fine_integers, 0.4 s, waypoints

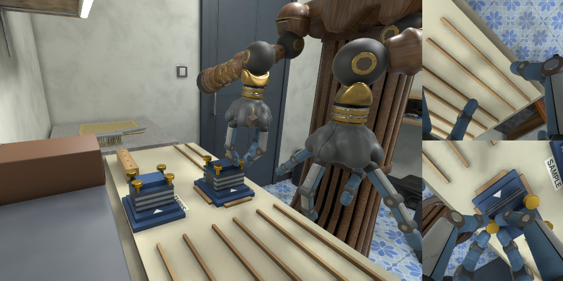R 579 143 127, 7 -6 -100, 22 -97 8, 23, tips 0 -21 178, 21 -2 179, 3 21 178, -21 2 179. L 531 409 114, 0 0 -100, -100 -6 0, 88, tips 0 54 179, 146 0 158, 0 -54 179, -146 0 157. Camera 951 688 391, -42 -85 -31, -90 44 2
57881,14315,12689,30526,3399,1036,2273,0,-2136,17823,2139,-214,17911,252,2097,17825,-2071,177,17862,53096,40883,11438,22822,-21540,55,8831,0,5392,17861,14586,5,15751,18,-5400,17863,-14570,6,15724

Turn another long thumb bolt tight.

57928,14359,13038,28927,9797,803,2824,0,-2275,17819,2466,-210,17899,253,2439,17815,-2296,160,17857,53077,40879,11468,22828,-21545,48,8812,0,5458,17856,14642,6,15708,18,-5365,17884,-14555,6,15793
